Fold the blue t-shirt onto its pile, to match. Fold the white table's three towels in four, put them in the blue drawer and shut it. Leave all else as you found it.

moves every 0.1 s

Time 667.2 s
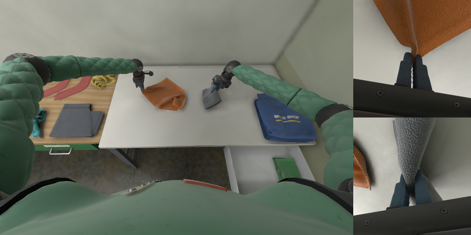C559 R563691417468595500595532501010e649613312 L435704431500600500501500400005e371584341 E500558

R499463485499500487500
R500463482500500488500
R500466478500499487500
R501474472499499488500
R501480467499500489500
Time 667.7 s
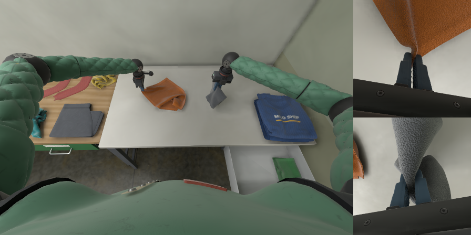C559 R563675406489599500599511501010e654604313 L435704431500600500501500400005e370584341 E500558

R504488462499500492500e508492496
R504491461500500494500
R506493460500500496500
R506494461500500496500
R506495461499500496500
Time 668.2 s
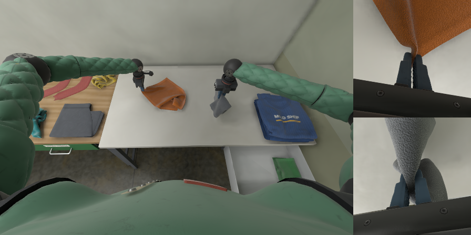C559 R566671386499600500600501501010e663600305 L435704432500600500501500400005e370584342 E500558

R506495461499500497500
R507496460500500497500
R507496460500500496500e511494487
R507497460500500496500e509494489
R508496462499500497500
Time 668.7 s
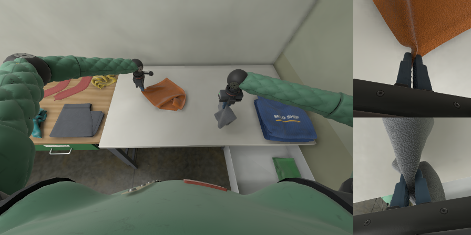C559 R570670365504600500600496501010e671596296 L435704432500600500501500400005e370585342 E500558

R508497460499500497500
R508497461500500496500
R508499460
R508500461
R509501461499500499500
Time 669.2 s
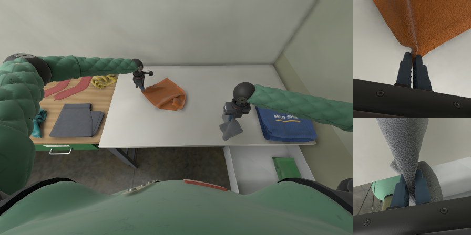C559 R575670346508600500600492501010e678593285 L435704432500600500501500400005e371585342 E500558

R509502461
R509503462e510491483
R510504461
R510505463
R511506463
